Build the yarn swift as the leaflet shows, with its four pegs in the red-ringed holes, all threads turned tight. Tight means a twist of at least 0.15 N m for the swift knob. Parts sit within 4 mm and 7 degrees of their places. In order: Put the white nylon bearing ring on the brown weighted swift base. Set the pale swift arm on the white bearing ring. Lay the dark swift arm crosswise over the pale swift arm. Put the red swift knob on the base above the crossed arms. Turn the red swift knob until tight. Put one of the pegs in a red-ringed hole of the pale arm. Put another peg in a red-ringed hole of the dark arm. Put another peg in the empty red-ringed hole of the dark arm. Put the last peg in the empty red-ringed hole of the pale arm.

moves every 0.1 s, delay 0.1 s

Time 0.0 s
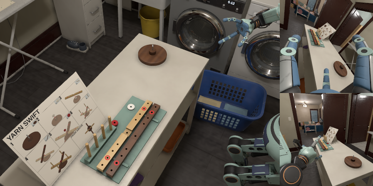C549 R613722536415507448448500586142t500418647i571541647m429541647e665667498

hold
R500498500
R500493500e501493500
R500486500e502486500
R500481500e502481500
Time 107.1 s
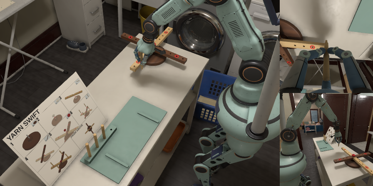C549 R507752530482598509417489446008t500489646i510506646m489506646e574632493

R520496548501512500500
R520497548501512500500
R521497549501513500500
R521497548501512500500i477484482m523487483
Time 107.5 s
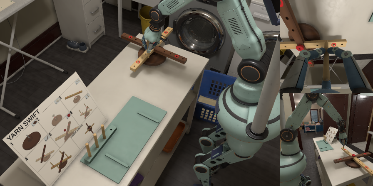C549 R517750551483598513408489463008t500489646i510506646m489506646e578633501

R520497548502511500500
R520498547502511500500
R521498548501511500500
R521498548501510500500
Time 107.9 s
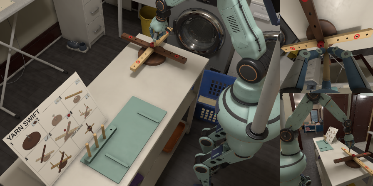C549 R526749572485598517403489478008t500489646i510505646m489506645e580636509

R521499549501509500500
R521500548502509501500
R520501547502508501500
R520502547501508501500
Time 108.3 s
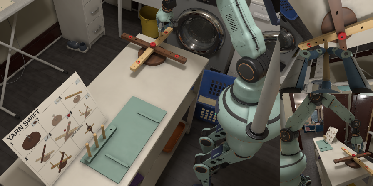C549 R535749594487597520401488491008t500489646i510505646m489506645e582641520

R519505545501507500500
R517509540501505500500
R512511527501503500500
R506512513
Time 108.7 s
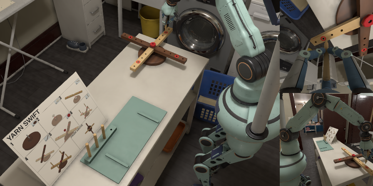C549 R543752611488597521401488499008t500489646i510505646m489506645e584649530

R502509504501501500500
R500504501
hold
hold
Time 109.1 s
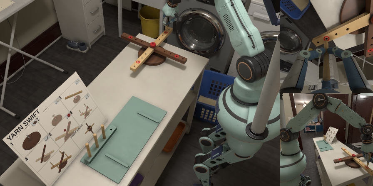C549 R543755612488597522401488500008t500489646i510505646m489506645e584651531

R500504499
R500508499500500501500
R500508499i476485481
R500506500
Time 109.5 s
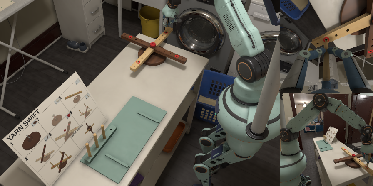C549 R543757612488597522401487500008t500489646i510505646m489506645e584651531

R500506500
R500505500
R500503500
hold
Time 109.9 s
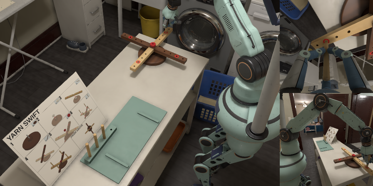C549 R543759612488597522401487500008t500489646i510505646m489506645e583652532

hold
R500504500
R500507500
R500507500
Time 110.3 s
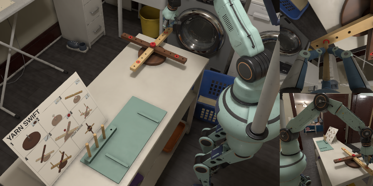C549 R543761612488597522401487500008t500489646i510505646m489506645e583653533

R500505500
R500503499
hold
hold
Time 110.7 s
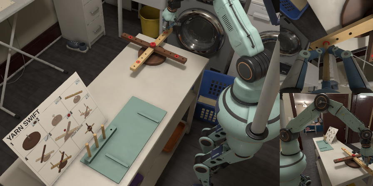C549 R543762611488597522401487500008t500489646i510505646m489506645e583654533

hold
Rt500510495i487492492m512493493
R500499500t500500499i499500500m501500500
Rt500498500i502501500m498501500
R500497500t500496500i503502500m497502500
R500487500t500490500i509505499m492505500
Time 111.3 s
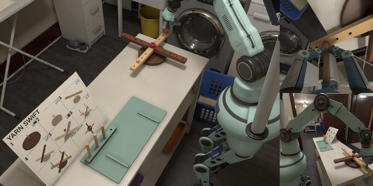C549 R543762611488597522401487500013t500486646i512507647m487507646e583653533

R500475500t500490500i510506499m491505500
R500462500i507504500m494504500
R499456499t500498501m497502501
R496458492500498500500
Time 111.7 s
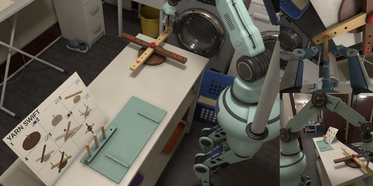C549 R543747611487597522401487500032t500476646i521512646m479512646e585647528

R492467482500497500500
R485475466500495501500
R478484452500493501500
R475490444500491501500
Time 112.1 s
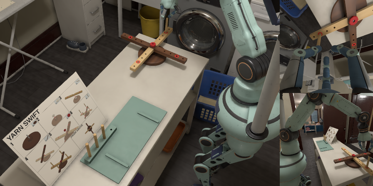C549 R537735597485596522401486493032t500477647i521512646m479512647e586637517

R475495442501490501500
R475498441501489502500
R475499441501489502500t500499500
R475500442501488501500
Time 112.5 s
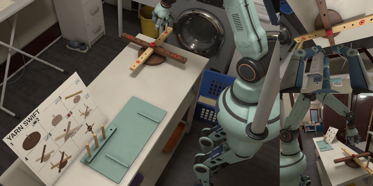C549 R525734571479595521404484477032t500476647i521512646m479512647e586629502

R475501442501487501500
R474503442500487501500
R474503442500486500500
R474504442500486500500
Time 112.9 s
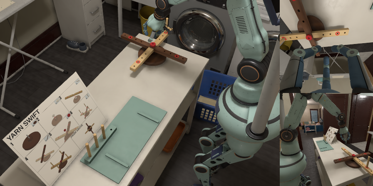C549 R513735545475595518411484457033t500476647i521512646m479512647e586625491

R475504443500486500500
R475505442499485500500
R474505441499485500500
R474506441500485500500
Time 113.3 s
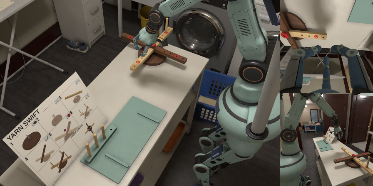C549 R502737520471595513422485439033t500476647i521512646m479512647e583625484

R474506441500485500500
R474506441499485501500
R474506443499486501500
R474506442500486501500
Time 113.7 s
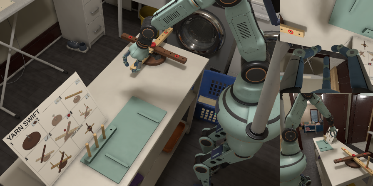C549 R490739494469595507438485423033t500476647i521512646m479512647e577627478

R475506443500486502500
R475507442499487502500
R474507443499488502500
R474507442499488502500
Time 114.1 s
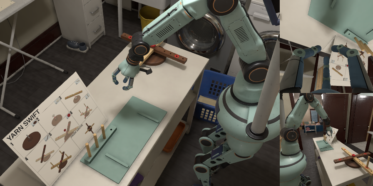C549 R478742468466594501455484412033t500476647i521512646m479512647e569631470

R475507443499489502500
R475508442499490503500
R475509443499491503500
R477510448499492502500
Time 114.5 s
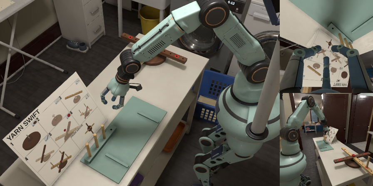C549 R467745442464593495469483406033t500476647i521512646m479512647e560639461

R481510456499494502500
R487510472
R494510487499498501500
R498506495
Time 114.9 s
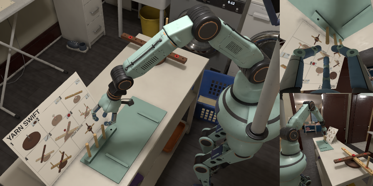C549 R461750429463593492475482405033t500476647i521512646m479512647e554646455

R499502499
hold
hold
R500508501
R500517501
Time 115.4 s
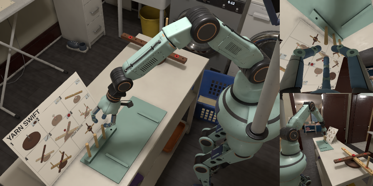C549 R461752429463592491476481405033t500476647i521512646m479512647e553647454

R500527500
R500535500
R500538500
R500535500
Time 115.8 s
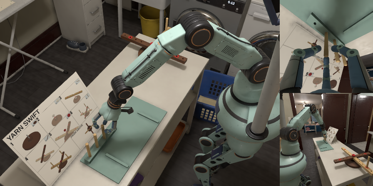C549 R460766429463592491476481405033t500476647i521512646m479512647e548653453

R501527500
R501518501
R500508501
hold
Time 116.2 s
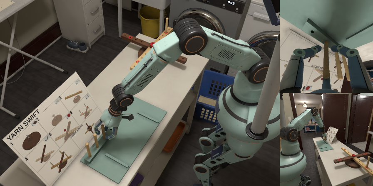C549 R461774429463592491476481405033t500476647i521512646m479512647e545658453

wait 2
Rt500506500i496498501m505497500
hold
Rt500506500i496498500m505497500
Rt500506500i495497500m505497500
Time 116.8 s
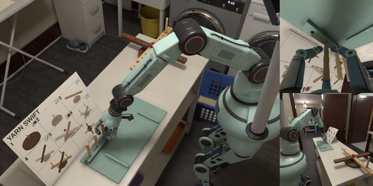C549 R461774429463592491476481405023t500481647i518510647m483510647e545658453

Rt500506500i495497500m505497500
Rt500506500i495497500m505497500
Rt500506499i495497499m505497499
Ri494497499m506497499
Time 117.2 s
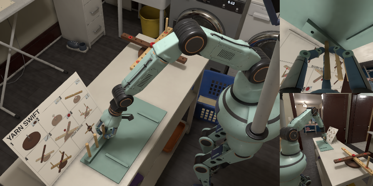C549 R461774429463592491476481405012t500488647i513508647m487507647e545658453

Rt500508496i489494494m510494494
Rt500515492i480488487m520489487
Rt500521486i473484479m527485479
Rt500520487i474485480m526486480
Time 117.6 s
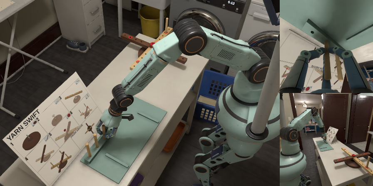C549 R461774429463592491476481405008t500489646i511507647m489506646e545658453

R498495500501500497500m525486481
R497485500502500490500t500519489
R499478504502501489500i475484481
R501476512501502494500
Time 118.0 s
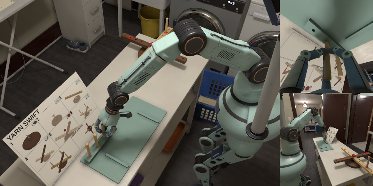C549 R460769430473596493473486405007t500490646i511507646m489505646e545658453

R504479525501503498500
R507483540500504499500
R507487550500506499500
R507490553500507499500m525488482
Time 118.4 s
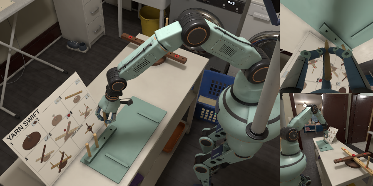C549 R463761445475597495467487407007t500490646i511507646m489505646e549651461

R508491554500508499500
R508493554500509499500
R508494554501509499500
R508494554501510499500
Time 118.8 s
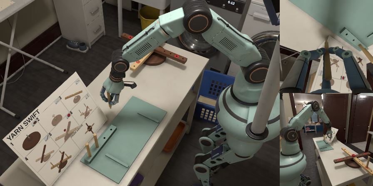C549 R467758469475597498455487412008t500490646i511507646m489505646e553646471

R508495555500510499500
R508496554500510499500i476483481m526488482
R508496554501511499500
R508496555501512499500
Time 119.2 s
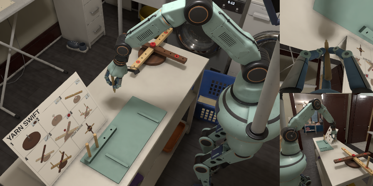C549 R471756493476597502442488420007t500490646i511507646m490506646e555645481

R508496555501512499500
R508496555501512500500
R508497553501511500500
R509497554500511500500
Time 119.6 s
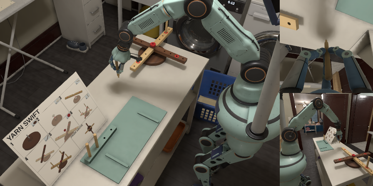C549 R475754517478597507428488431007t500490646i511507646m490506646e557645490

R508497555501512500500
R508497554501512500500
R508498555501511500500
R508498554501510500500
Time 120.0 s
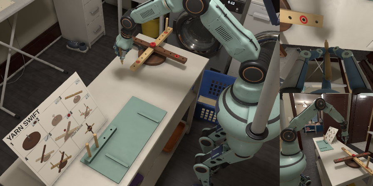C549 R479753542479597511417489445007t500490646i511507646m490506646e558649500

R508498553501510501500i475483480m525489482
R508498553501510501500
R508498554501510501500
R508498554501509501500
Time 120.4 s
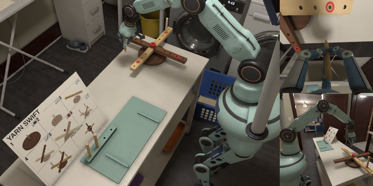C549 R483752566480597514410488458007t500490646i511507646m490506646e559655511

R508499555501508501500
R508500554501507500500
R508501550501506500500
R507503545501505501500
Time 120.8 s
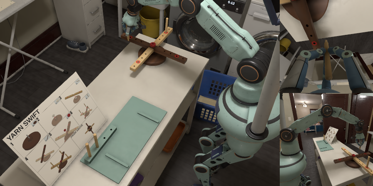C549 R487752589482597517406488468007t500490646i511507646m490506646e559666523

R506505534501504501500
R503508520
R501507508
R500504502
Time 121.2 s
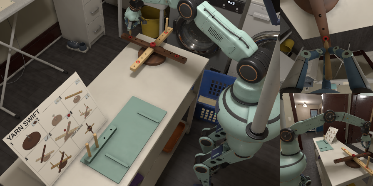C549 R488755600482597518405487472007t500490646i511507646m490506646e560675528

hold
hold
hold
R500504501498500501500
R500508502496500502500
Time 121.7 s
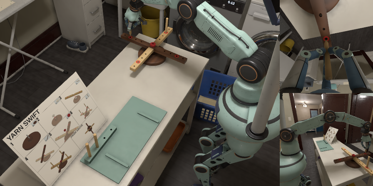C549 R488755600481597517405486472007t500490646i511507646m490506646e560676529

R500508502i475482480m525489483
R500505502499500500500
R500505500
R500505500
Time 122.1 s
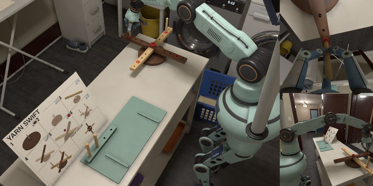C549 R488758600480597515405485472007t500490646i512506646m490506646e560679530

R500503500
hold
hold
hold
R500504500
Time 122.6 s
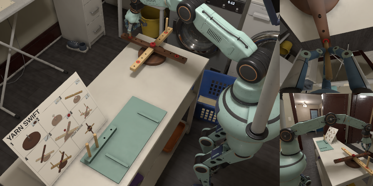C549 R488759600480597515405485472007t500490646i512506646m490506646e560679531

R500508500
R500508500
R500505500
hold
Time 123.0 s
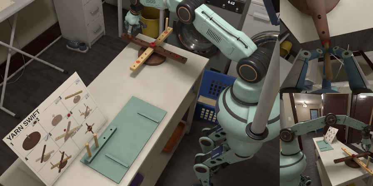C549 R488762600480597515405485472007t500490646i512506646m490506646e559681531

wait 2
Rt500510495i486490491m513494493
R500499500t500499500i499500500m501500500
Rt500498500i502501500m498501500
R500497500t500496500i503502500m497502500
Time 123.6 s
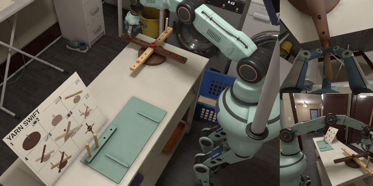C549 R488762600480597515405485472011t500488646i513507647m489507647e559680531

R500487500t500490500i508505499m491505500
R500475500t500488500i509505499m490506500
R500462500t500492500i506504500m493504500
R500456499i502501500
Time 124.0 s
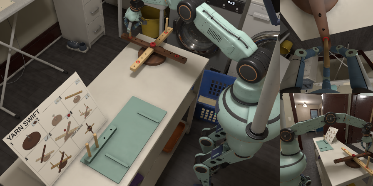C549 R488752600480597515405485472031t500476646i521512646m480512646e560676530

R498457491500499500500
R496467480500497501500
R493476462501495501500
R491484447501494502500
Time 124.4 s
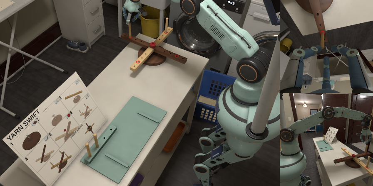C549 R486737591478597515407484468032t500476646i521512646m479512646e562663523

R490490439502493502500
R489494436502491502500
R489498437502490502500
R489500436503490502500
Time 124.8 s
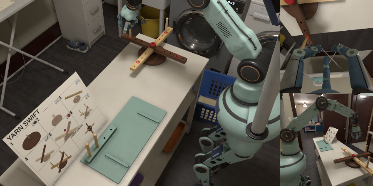C549 R481734564473595515412482456032t500476646i521512646m479512646e565646507

R489502437503490502500
R489502438502489501500
R489503437501488500500
R489504437501487500500
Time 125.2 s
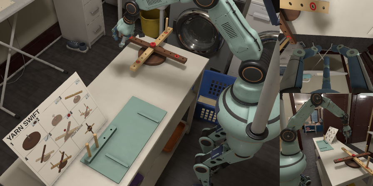C549 R476734536469594515421483441032t500476646i521512646m479512646e566638494

R489505437501487500500
R489505438500487500500
R489505438500487499500
R489506438500487499500
